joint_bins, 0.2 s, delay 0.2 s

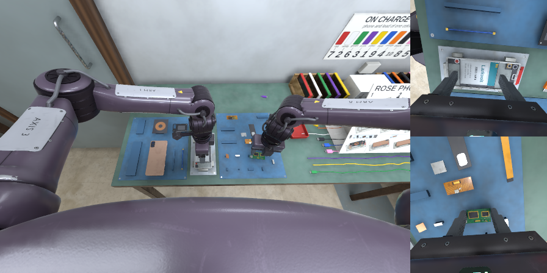R joints 90 51 -123 110 -58 -14 -27, 405 -237 24, 5 -1 -100, -13 -99 0, 50. L joints 80 14 -105 94 -73 -11 80, 407 10 43, 0 0 -100, 100 1 0, 85. Torso joints 771. Base. Head 0 60. Camera 123 -2 662, 49 0 -87, 0 -100 0

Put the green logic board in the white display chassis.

128 128 128 128 128 128 128 95 128 128 128 128 128 128 128 197 128 128 128 128 128 128
